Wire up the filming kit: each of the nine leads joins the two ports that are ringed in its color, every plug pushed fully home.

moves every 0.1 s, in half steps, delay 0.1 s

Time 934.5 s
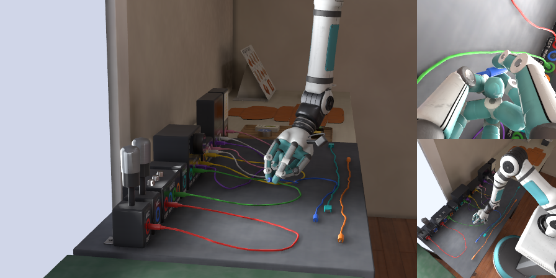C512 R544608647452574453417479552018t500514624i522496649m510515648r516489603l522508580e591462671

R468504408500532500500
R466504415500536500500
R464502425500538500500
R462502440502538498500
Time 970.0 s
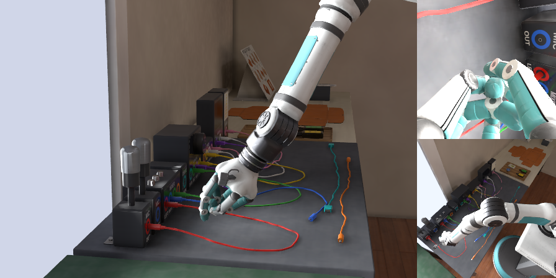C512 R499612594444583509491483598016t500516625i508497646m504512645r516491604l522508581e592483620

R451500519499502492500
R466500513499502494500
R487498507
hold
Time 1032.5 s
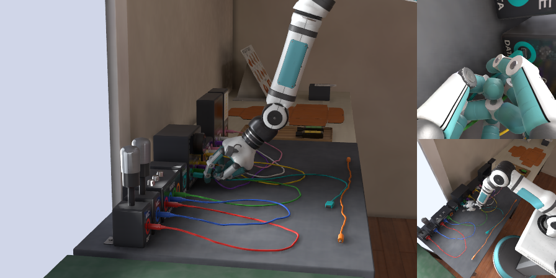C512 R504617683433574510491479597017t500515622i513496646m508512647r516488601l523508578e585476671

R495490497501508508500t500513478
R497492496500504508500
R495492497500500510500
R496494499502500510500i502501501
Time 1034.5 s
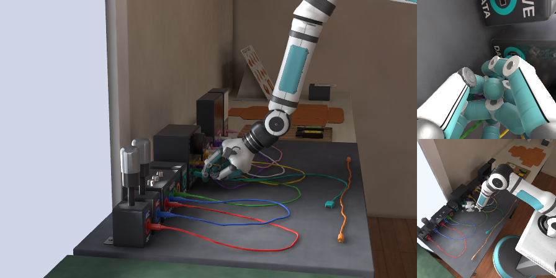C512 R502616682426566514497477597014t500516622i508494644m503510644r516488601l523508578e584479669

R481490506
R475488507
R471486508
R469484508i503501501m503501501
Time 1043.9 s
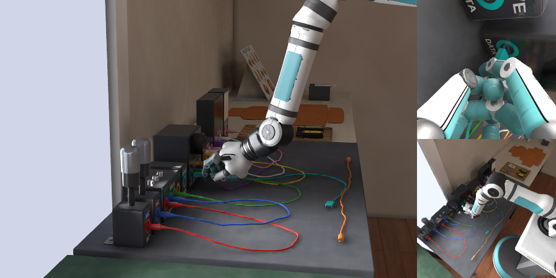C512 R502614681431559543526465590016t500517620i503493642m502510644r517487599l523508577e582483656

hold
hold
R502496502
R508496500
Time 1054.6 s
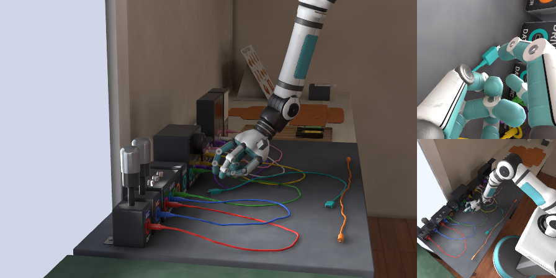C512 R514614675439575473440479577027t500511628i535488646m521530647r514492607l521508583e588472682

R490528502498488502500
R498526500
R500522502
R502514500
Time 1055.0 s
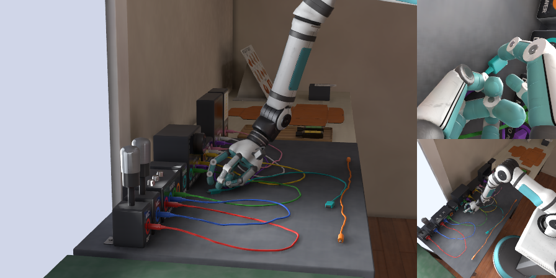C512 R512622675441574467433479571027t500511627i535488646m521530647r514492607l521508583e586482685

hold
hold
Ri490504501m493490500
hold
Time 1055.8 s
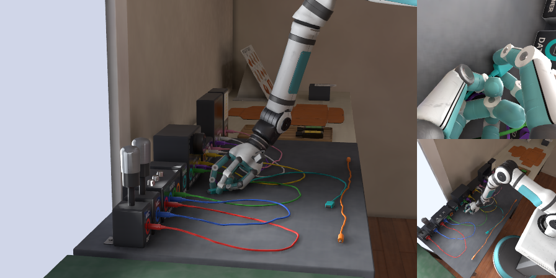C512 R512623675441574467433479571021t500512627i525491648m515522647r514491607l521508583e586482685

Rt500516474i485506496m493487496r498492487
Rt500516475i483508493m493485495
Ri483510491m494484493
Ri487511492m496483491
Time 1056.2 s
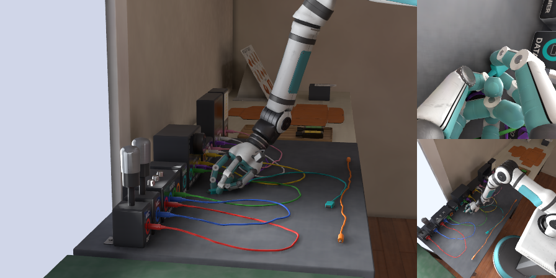C512 R511622675441573466433479571018t500512627i522491649m512519648r514491606l521508582e586482685

Rt500516474i491512493m499485493
Rt500516473i494513493m502486493
Ri495514494m504487494
R504502501t500516476i495516493m505486494
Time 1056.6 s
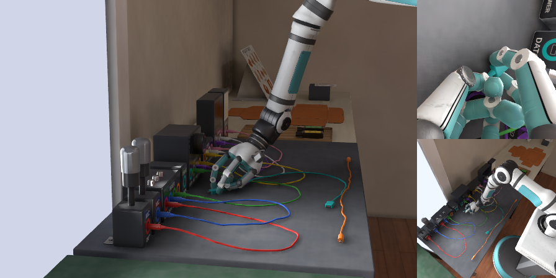C512 R511622675441573466433479571019t500512626i523491648m513519647r515491606l521508582e586482685

R504496501i493517492m504485493
R504490501i491518491m503484493
R502486502
R500482502
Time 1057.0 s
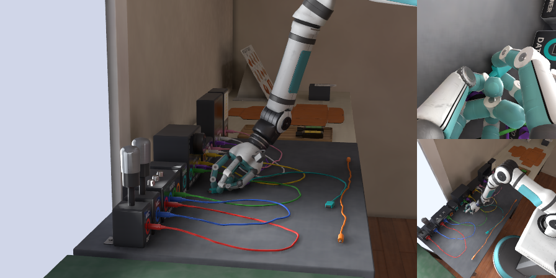C512 R512622675441574467433479571020t500513627i523492646m514520646r515491606l521508582e586482685

R502482500
R502488500
hold
hold
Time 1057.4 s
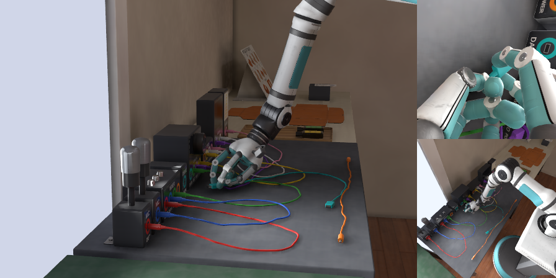C512 R512619675441574467433479571020t500513627i523493646m514520646r515491606l522508582e587479685

R503494495500506500500
R506492491500514500500
R507488484500522502500
R510486478498528502500
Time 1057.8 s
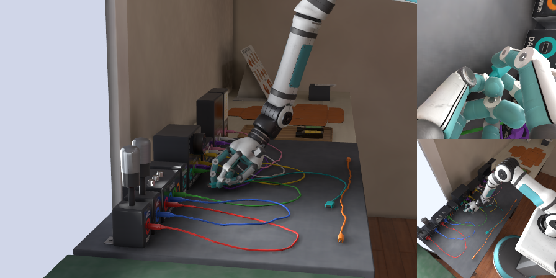C512 R512618675440574470437479575020t500513627i523493646m514520646r515491606l521508582e587478683

R508484478498532502500
R509484484500536500500
R507486493500536500500
R504488499500536500500
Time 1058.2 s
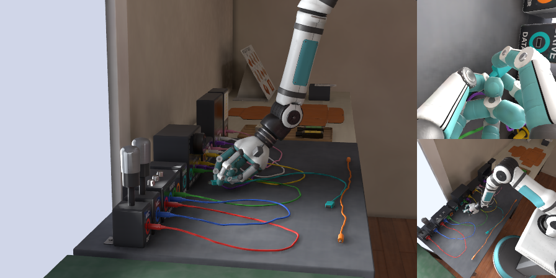C512 R513615671433573487459479589021t500513627i523493646m514520646r515491606l522508582e587472673

R501492508500536502500
R497492517500536502500
R487496527500530502500
R476498537501520504500
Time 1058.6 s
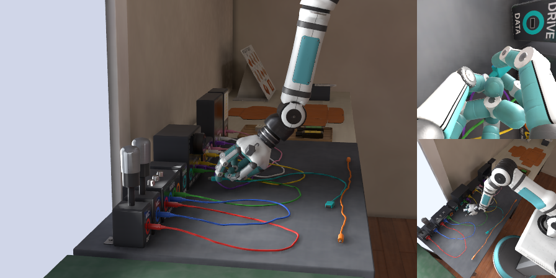C512 R513614672432573502481479596021t500513627i523493646m514520646r515491606l522508582e586471668

R473500540501512504500
R474500535501504504500
R486500521
hold
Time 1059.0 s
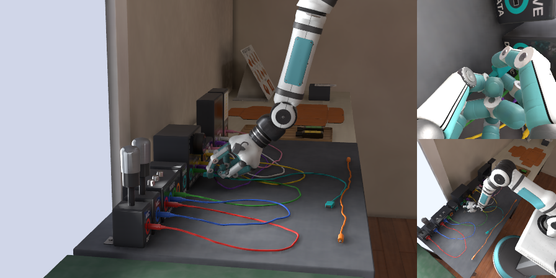C512 R507614681430571509491478597021t500513627i523493646m514520646r515491606l522508582e585474671

R500498502
hold
hold
R494498501500502500500
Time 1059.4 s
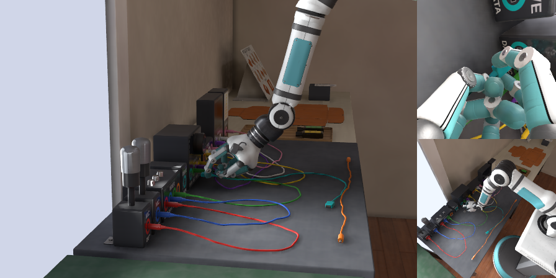C512 R506614681430571509491478597021t500513626i523493646m514520646r515491605l522508582e585474671

R486498503500504498500
R484498501500504498500
R486498501500504498500
R488498502
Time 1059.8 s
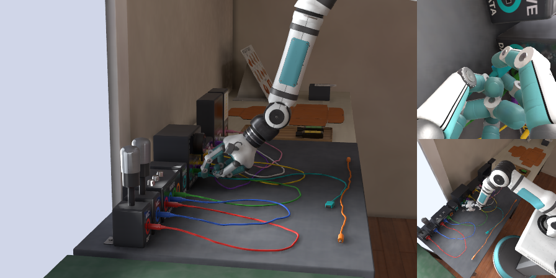C512 R504615681431572511493478597021t500514626i523493646m514520646r515491605l522508582e585475670

R493498503
R495498505
R496498503
R498498502
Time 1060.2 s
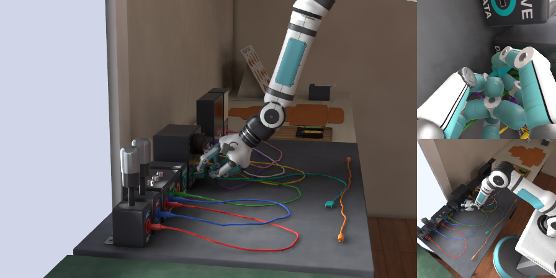C512 R501615682432572511494478597021t500514626i523493646m514520646r515491605l522508582e585476670

R498498502
R498498502
R498498500
R498498500
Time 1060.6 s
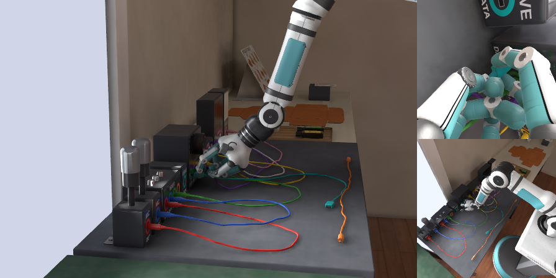C512 R501615682432572511493478597021t500514627i522493645m513520645r515491605l522508582e585476670

hold
R496498503
R496496503
R496496503
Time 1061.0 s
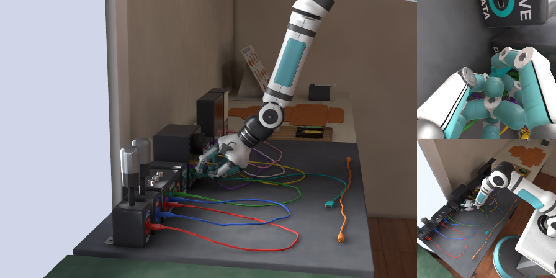C512 R501615682432572512494478597021t500514626i522493645m512520645r515491605l522508581e585476670

hold
hold
R496496501500500502500
R494496501501502504500
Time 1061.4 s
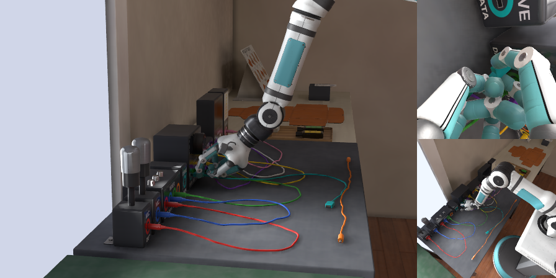C512 R500615682432572512494478597021t500514626i522493645m512520645r515491605l522508581e585476670

R492496501501502506500
R490496502501502506500
R491496504501502506500
R489496504501502506500
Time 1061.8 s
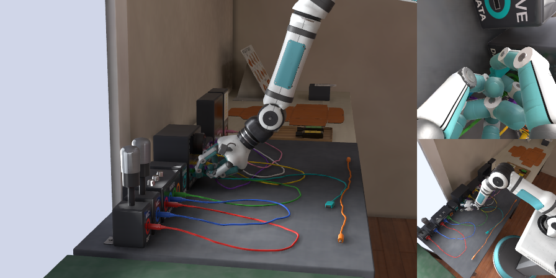C512 R499614682429569513496477597020t500514626i520492644m510520644r515491605l522508581e584477669

hold
hold
hold
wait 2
R493496503500502502500
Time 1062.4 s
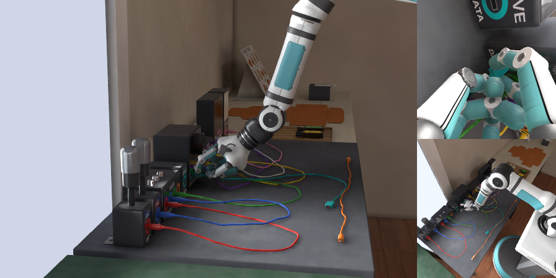C512 R499614682428568514497477597020t500514626i520492644m510520644r516490605l522508581e584478669

R491494504501502504500
R489494504501502506500
R491496504501502506500
R494496503501502506500
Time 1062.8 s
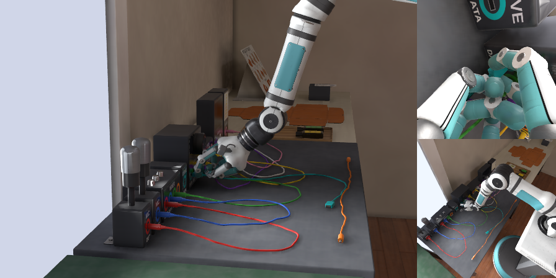C512 R499614682427567515499476597020t500514626i519492644m509519644r516490605l522508581e584478668

R498496502501504504500
R502496502501504504500
R504498501
R504498501
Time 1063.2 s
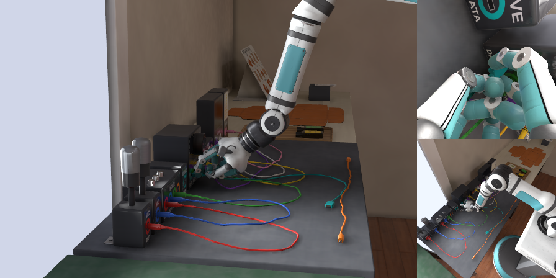C512 R499614682426565517501475597020t500514626i519492644m510520644r516490605l522508581e583479668

hold
hold
Rt500514474i510497499m506509499
Rt500514477m506508498
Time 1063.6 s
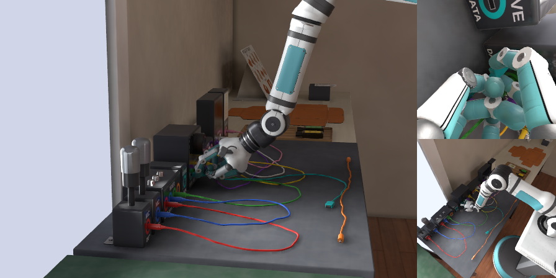C512 R499615682426565517501475597022t500514625i521492644m511521644r516490604l522508581e583479668

Ri509497498m506508498
Ri511496500m507508500
Ri505499503m504503503
Rt500514475i502501503m502499503
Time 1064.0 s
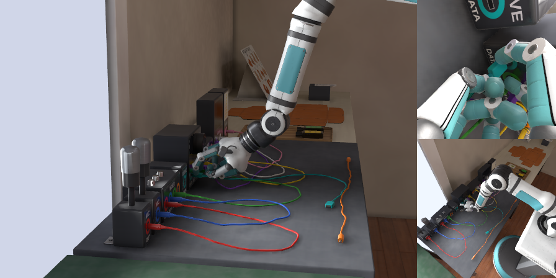C512 R499614682426564517501475597030t500514626i533488644m519530644r516490604l522508581e583479668

Ri498502502m499494503
Rt500514474i498501501m499497502
hold
hold
R509498502501498496500
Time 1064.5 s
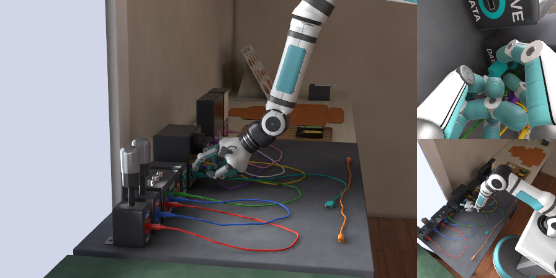C512 R499614682426564517501475597027t500514625i532489646m519527647r516490604l522508580e583479668

R515496503502494489500
R519496505503490483500
R521500504504488477500
R519504505502492479500
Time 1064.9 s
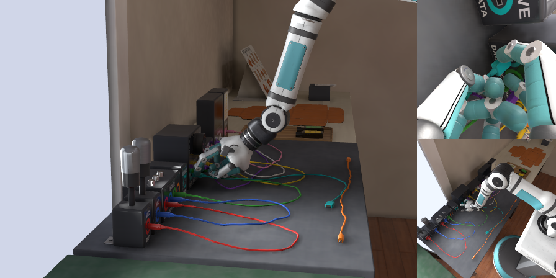C512 R502615682431571515494474596027t500514625i532489646m519527647r516490604l522508580e585475669

R515510503501496484500
R509508502
hold
hold
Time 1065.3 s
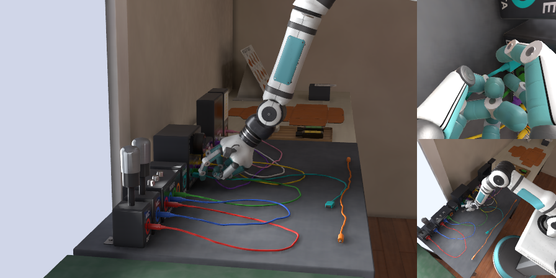C512 R505617682438577514488474596028t500514625i532489646m519527647r516490603l522508580e585475669

hold
Ri490504500m494491500
Ri490503501
Ri490503501m493490499
Ri492503500
hold
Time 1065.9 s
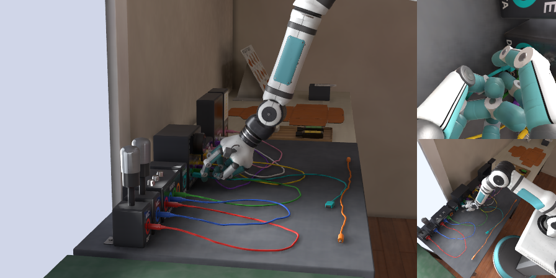C512 R505617682438577514488474596021t500514624i522493648m512518647r516490603l522508580e585475669

Rm499498500
Rt500514477
hold
hold
R500498500
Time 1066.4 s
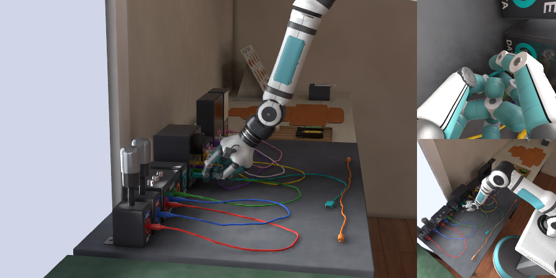C512 R505617682438577514488474596019t500515625i518494647m511515647r516490603l522508580e585475669

R496498501501498504500
R494496501499500506500t500513476
R496496503497502507500t500513478
R496496501499502506500
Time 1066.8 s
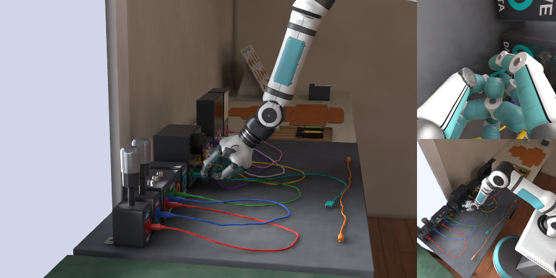C512 R503616682435575513489474596019t500515624i517494647m511515647r516490603l522508580e585476669

R494496501499502506500
R496496501499500506500t500513476
Ri503502500m503501501
Ri505502501m505502502
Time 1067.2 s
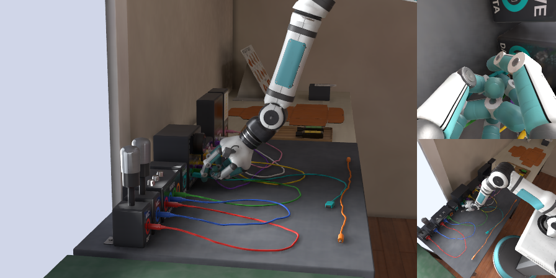C512 R503616682433573513491474596018t500515624i515494646m509514646r516490603l522508580e584476669

Ri507503501m507502502
Ri508503502m509503503
Rt500513478i509504503m509503504
R494494501499502506500
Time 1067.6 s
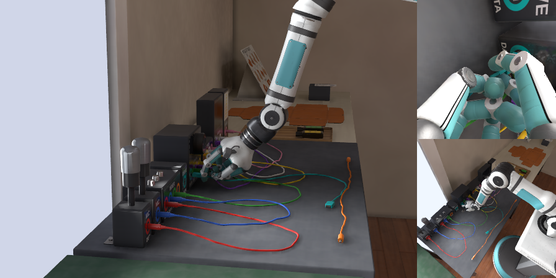C512 R503616682433573513491474596019t500515623i518494646m511515647r516489602l522508579e584476669

R492492500496504511500
R490492500496504511500t500513476i499500500m500500499
R488490500498504511500m500500499
Ri499500501m501501499
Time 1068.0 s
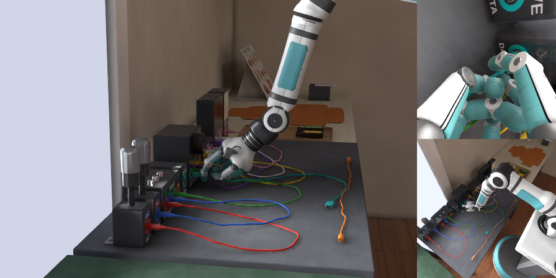C512 R503616682430570514495475597018t500515623i516494646m509514646r516489602l522508579e584477669

Rt500513477i503502502m505502501
Rt500513478i507503503m509503503
Ri511504503m512504505
Rt500513477i508507504m507494503
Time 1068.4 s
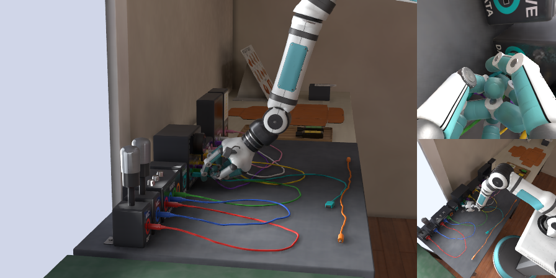C512 R502616682429569514496475597018t500515623i514494646m508514645r516489602l522508579e584478669

Ri506510503m505488500
Ri502512502m503485499
Ri502513501m503486499
Ri502514499m505488498
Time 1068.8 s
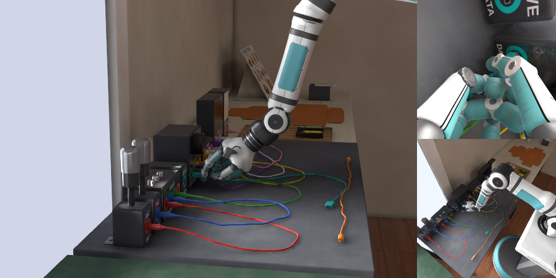C512 R502616682429569514496475597015t500515623i513494649m507510648r516489602l522508579e584478669

Rt500513478i503515497m507490497
Ri502501498m502506500
Rt500513477i505499499m503510501
Ri506498499m503511501
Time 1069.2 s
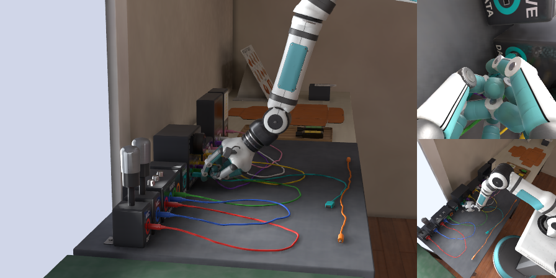C512 R502616682428568514496475597014t500515623i512496646m506509646r516489602l522508579e584478669

Ri508499500m505509500
Ri508499502m508509501
Ri509500505m510506504
hold
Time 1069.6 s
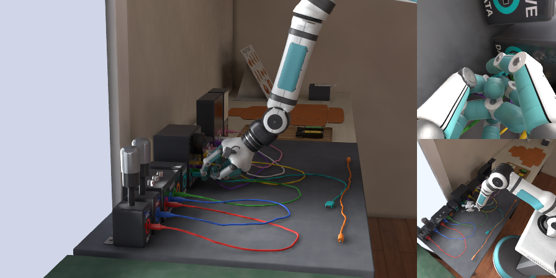C512 R502616682429568514496475597021t500515623i514494644m510518646r516489602l522508579e584478669

Ri499502502m498492500
Ri497505501m496490500
Ri496508500m496490500
R500498502i498512500m497488498
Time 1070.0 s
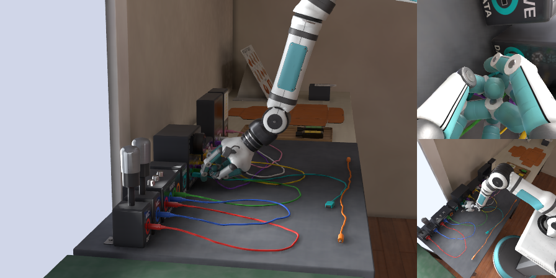C512 R502615682428568514496475597021t500515623i510493646m510517650r517489602l522508579e584478669

R502498502i502514501m497485496
R504498499i506515500
hold
hold
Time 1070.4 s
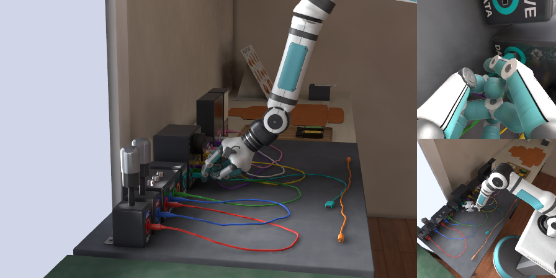C512 R502615682428568514496475597021t500515623i511494648m510517651r517489602l522508579e584478669

R500498502
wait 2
R498496502
R496496503
R494496503
R493494503
R491494504
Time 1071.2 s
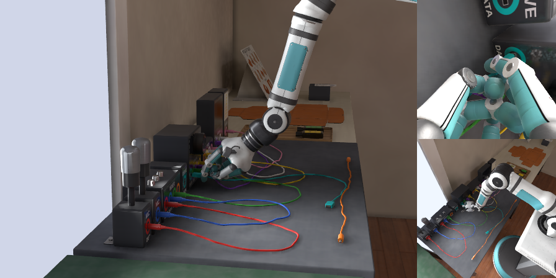C512 R502615682428568514496475597020t500515623i511494647m509517651r517489602l522508579e584478669

R489494504i505502499
Ri511503500
Ri513507500
Ri518511502
